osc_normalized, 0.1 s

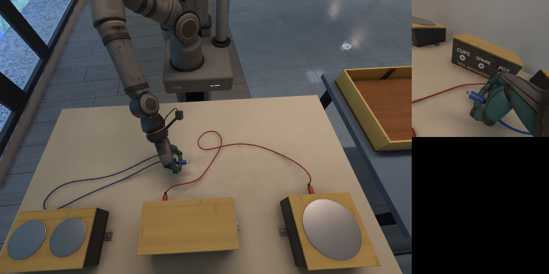R 517 -26 45, 3 42 -90, 100 -9 -1, 3, tips 14 27 90, 15 48 92, 6 37 53. Base. Camera 752 54 610, -51 1 -86, 5 100 -2

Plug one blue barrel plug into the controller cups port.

[0.019, 0.052, 0.002, 0.002, -0.001, -0.180, 1.00, 0.000, 0.000, 0.000, 0.000, 0.000, 0.000, 0.000, 0.000, 0.000, 0.000, 0.000, 0.000]
